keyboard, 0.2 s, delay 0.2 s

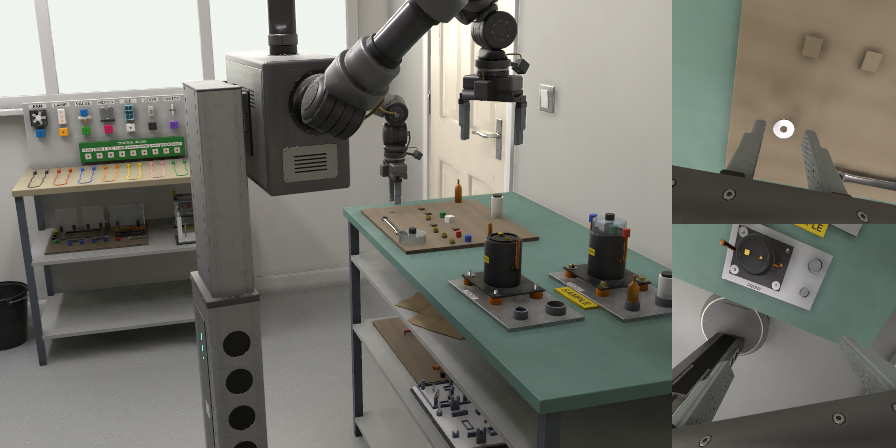R 304 273 1555, 0 100 0, 76 0 -65, 110. L 169 612 2391, 0 100 0, 23 0 -97, 39. Base. Camera 666, -1 28 96, 100 3 0

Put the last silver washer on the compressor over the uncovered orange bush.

L> a2 f3 s1
